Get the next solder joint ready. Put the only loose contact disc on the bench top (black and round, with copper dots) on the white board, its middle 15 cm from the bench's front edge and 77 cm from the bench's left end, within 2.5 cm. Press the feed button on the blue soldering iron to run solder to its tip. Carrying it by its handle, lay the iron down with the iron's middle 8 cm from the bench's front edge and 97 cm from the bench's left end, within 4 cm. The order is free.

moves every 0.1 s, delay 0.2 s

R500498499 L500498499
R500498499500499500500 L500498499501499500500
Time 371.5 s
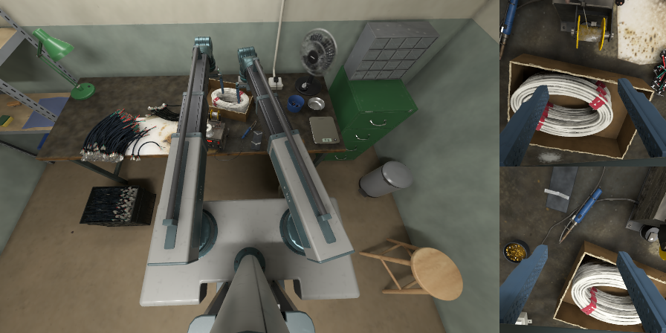C566 R491673427499600500400499496080e499610402 L446673444499600499400499496080e447610419

R501498499500498499500 L499498499502498500500
R501498499502494498500 L496498496503493499500
R500498499504489498495 L492498494504486499495
R500497498506482496500 L486497490507478499500
R501496498508474493496 L480496487510469498491
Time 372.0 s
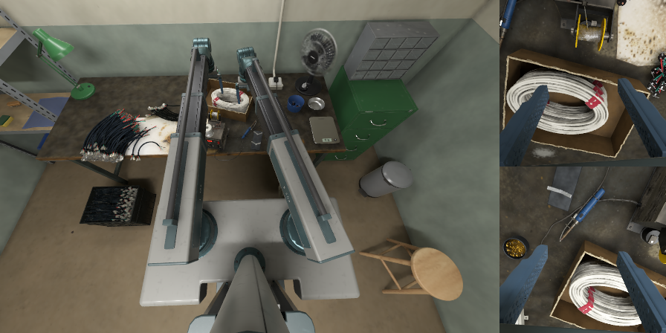C566 R491673427501600502401501489075e498610402 L444673443500600503401500488080e446610417

R501494498510467490500 L474494484513460496500
R501492498510463487495 L471492482515456493486
R501490498509462484500 L469490481516453490500
R501488499508462482496 L469488481516453487496
R501486499507462480500 L470486481516454484500
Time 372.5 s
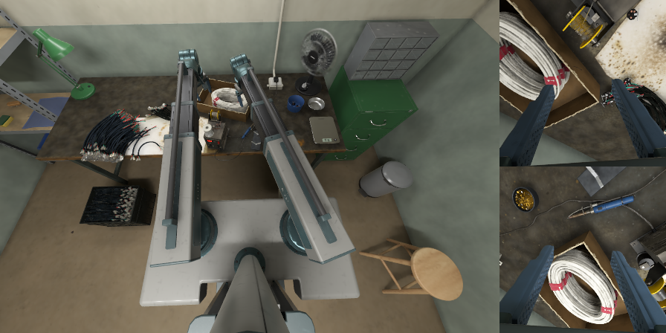C566 R492670426514596525430527434066e492610387 L429670435498596528440521423066e434610392

R502484498507463478496 L469484481517455481496
R501481498506464476500 L469482481517456478500
R501480498504465474495 L469480480517458476495
R501478498503467472500 L469478481517460474500
R501476498502468471496 L469477480517461472496
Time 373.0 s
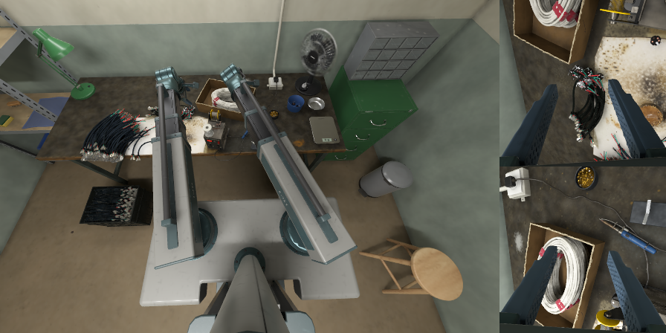C566 R492663426525584548497550414053e488610375 L414663426497585553519552417053e424610371

R501474497501470469500 L469475480517463469500
R501473497501472467497 L470474480518466467497
R500474497500475468500 L471475481517469468500
R501475497500479470500 L474476483515474470500
R501479498500484475500 L480479486513480474500
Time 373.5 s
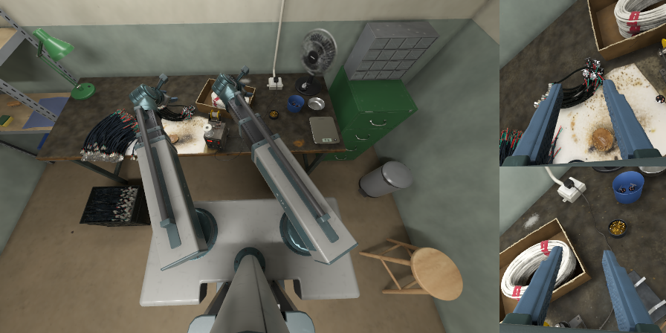C566 R492649425536562570574527438046e482610360 L395650414495563577593531480046e410610344

R501484498500489482500 L485484489510486480500
R501489499500494488500 L491489493506492488500
R501494499500497494500 L496494496503496495500
R501497499500499498500 L499497498501498498500
hold
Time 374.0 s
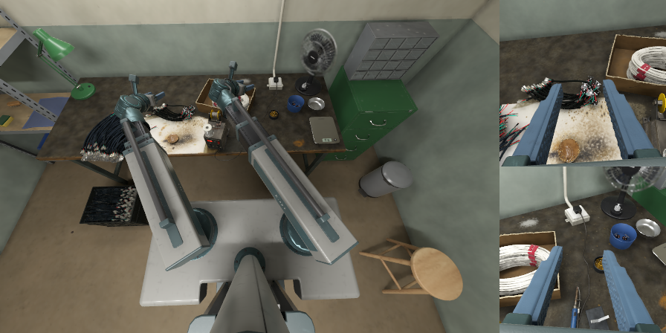C566 R492642425540550577589501454046e481610356 L388643410494553585600501506046e405610336

hold
hold
hold
L502498498
R502498498
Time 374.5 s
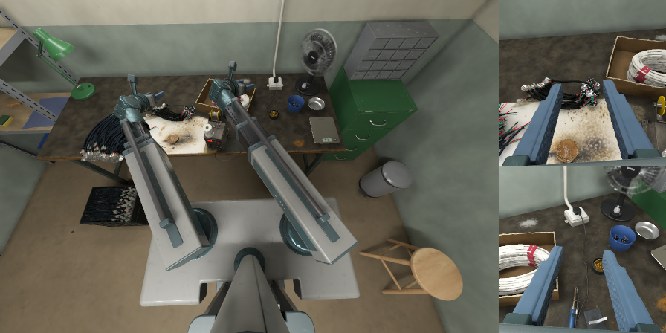C566 R492642425540550577589500454046e481610356 L387643409494552585600500507046e405610335

hold
hold
hold
L502498499500501500500
L504498500500503500500
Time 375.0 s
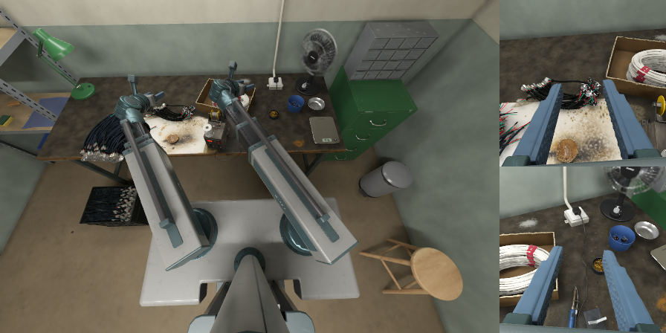C566 R493642424540550577589500454046e481610355 L388643409494552585600500507046e405610335

L509498500500508500500
L515499500500513500500
L519499501500517500500
L522498502500520500500
L523498501501521500500
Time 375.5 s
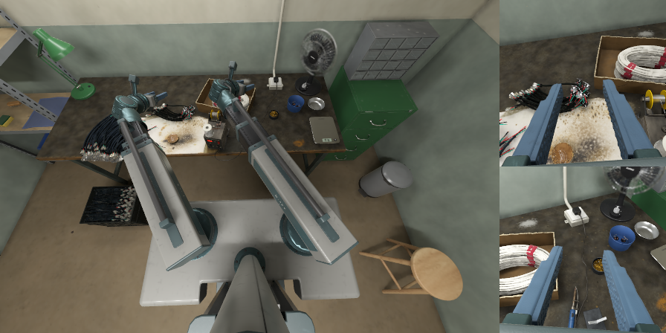C566 R493642424540550577589500454046e481610355 L394643410510552585599500488046e401610336

L524498500500521500500
L524499500500522500500
L524499500500522500500
L523498500500521500500
L522498499500521500500
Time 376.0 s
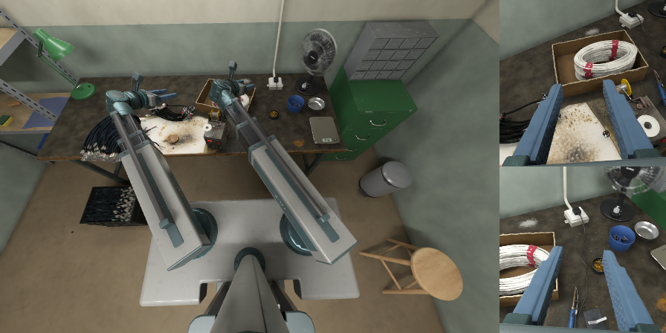C566 R492642424540550577589500454046e481610355 L405643411540552575588500453046e395610342

L520499499500519500500
L516498499500515500500
L510498498500509500500
L505498498500504500500
L503498498500502500500
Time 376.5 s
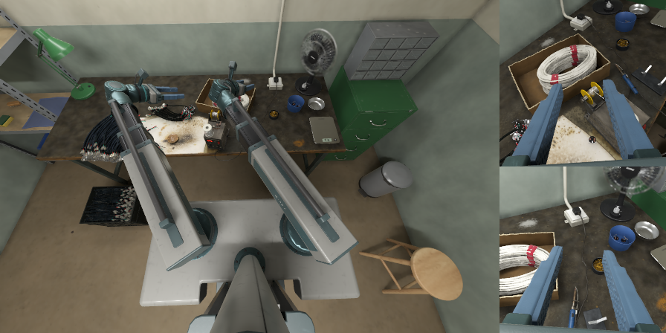C566 R492642424540550577589500454046e481610355 L415643411563552557567500426046e390610354

hold
hold
hold
hold
R501501499 L501501499
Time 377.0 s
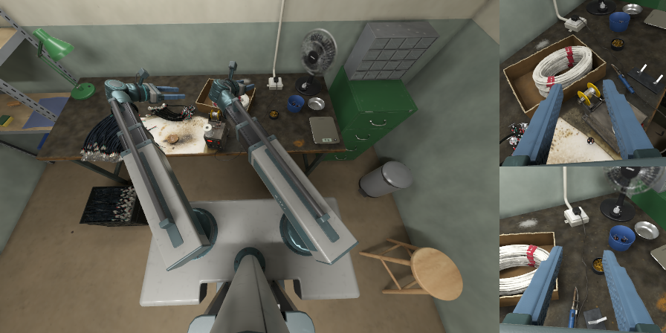C566 R493642424540550577589500454046e481610355 L416643410564552556566500425046e390610354

R501504499e500506500 L501504499e500506500
R501508499e500510499 L501508499e500510500
R501512499e500514499 L500512499e500514500
R501516499e500517499 L500516499e500517500
R501519499e500520500 L501519499e500520500
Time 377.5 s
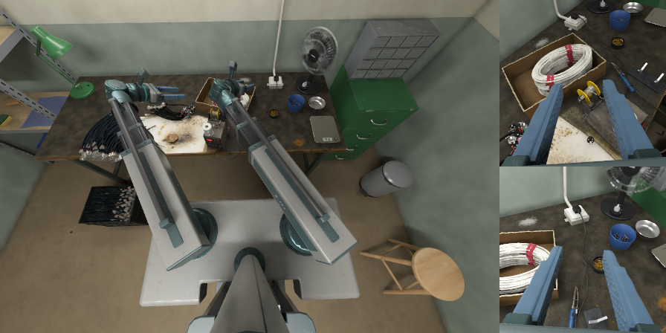C566 R493642424540550577589500454046e481609355 L416643410564552556566500425046e390609355

R501522499e500521500 L501522499e501521500
R500525499e501521501 L501525499e501521501
R500525498e501522501 L501525499e501522501
R501524498e501521500 L501523499e501521501
R501523499e501521500 L501523499e501521500
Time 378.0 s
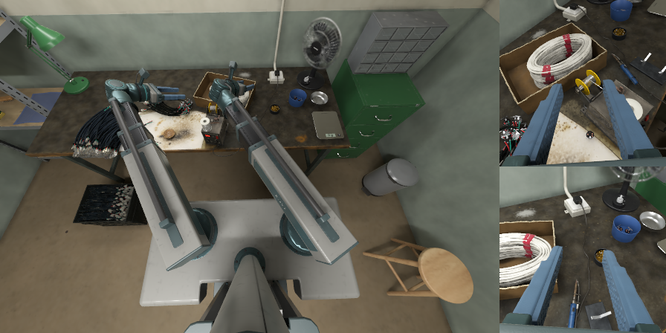C566 R492642424539551576589500454046e481610356 L416644410564553556566500425046e390610355

R501522499e501521500 L501522499e500521500
R501523499e501521500 L501523499e500521500
R501523499e501521500 L501523499e500521500
R501523499e500521500 L501523499e500521500
R501523499e500521500 L501523499e500521500
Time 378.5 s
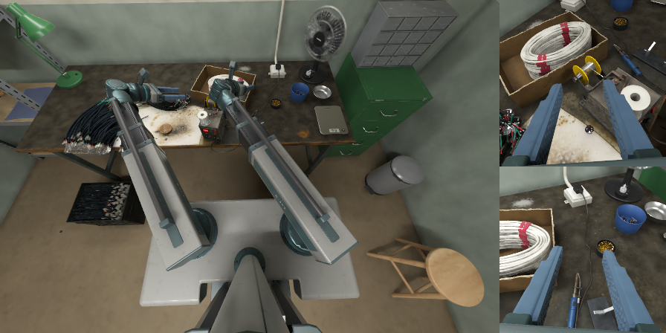C566 R493643424539552576589500454046e481610356 L416644411564554555566500425046e390610355

R500523499e500521500 L501523499e500521500
R500523499e500521500 L500523499e500521500
R501523499e501521500 L500523499e500521500
R501521499e501521499 L501521499e500521500
R501521499e500521499 L501521499e500521500
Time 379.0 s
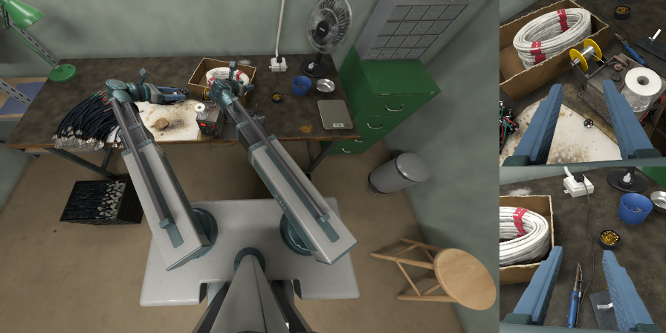C566 R492643424539552576589500454046e481610356 L416644411564554555566500425046e390610355

R501524499e501521500 L501524499e500521500
R501523499e501521500 L501523499e501521500
R501522499e500521500 L501522499e500521500
R500521499e500521499 L500522499e500521500
R500522499e500521500 L500522499e500521500
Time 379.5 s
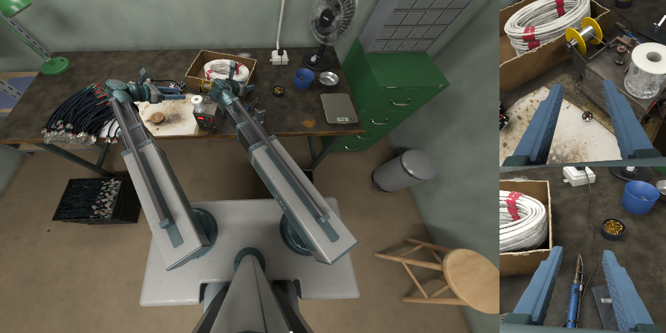C566 R493643424539552576589500454046e481609356 L416644411564554555566500425046e390609355

R501523499e501521500 L501522499e500521500
R501523499e501521500 L501523499e501521500
R501523499e501521500 L501523499e501521500
R500522499e500521500 L501522499e500521500
R500523499e500521500 L501523499e500521500
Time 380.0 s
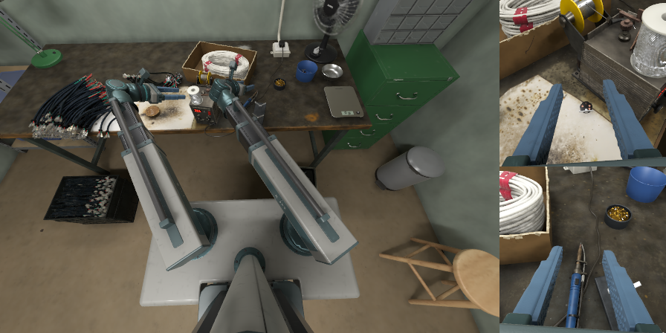C566 R492643424539552576589500454046e481609356 L416644411564554555566500425046e390609355

R501522499e500521500 L500522499e500521500
R501519499e500521499 L500519499e499521499
R501515499e500520498 L500515499e499520499
R500510499e500514499 L501510499e499514499
R501505499e500507499 L501505499e500507500
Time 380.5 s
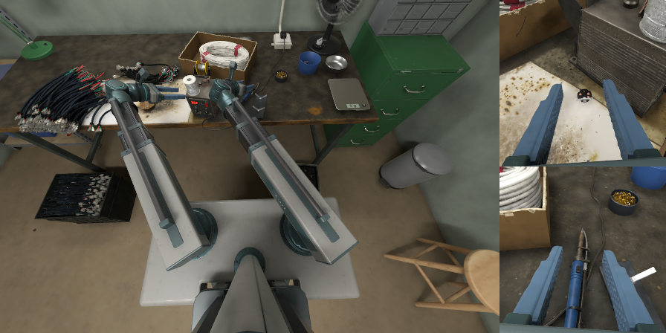C566 R492642424540550577589500454046e481609356 L416643410564553556566500425046e390609355

R501501499e500503500 L501501499e500503500
hold
hold
L503503502499500502497
L506509504497500504500
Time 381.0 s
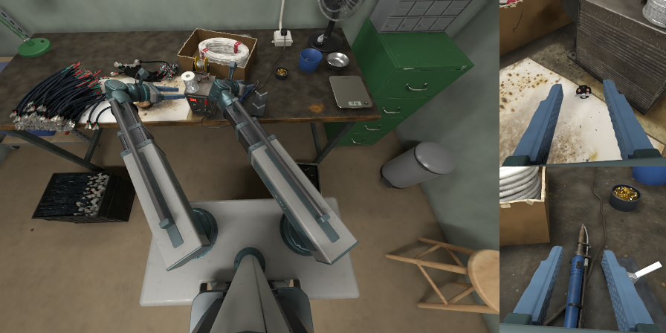C566 R493642424540550577589500454046e481610355 L416643410564552556566500425046e390610355

L508515507494499507500
L509519509493499509500
L509519507492499509500
L506518504492499508500
L503511502495500506500
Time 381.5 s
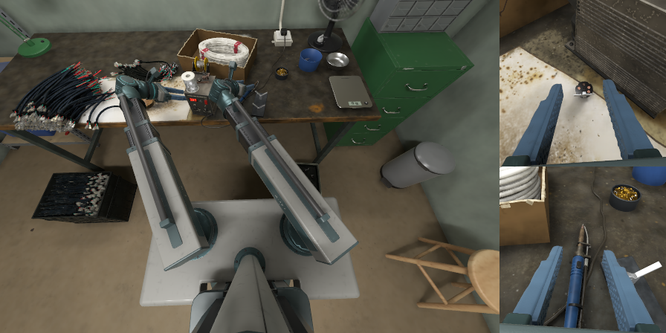C566 R492642424540550577589500454046e481610355 L419651414557564551567500425045e395610360

L501504500498500503500
hold
L500499499
L500499499500500500460
L501499499500500500460
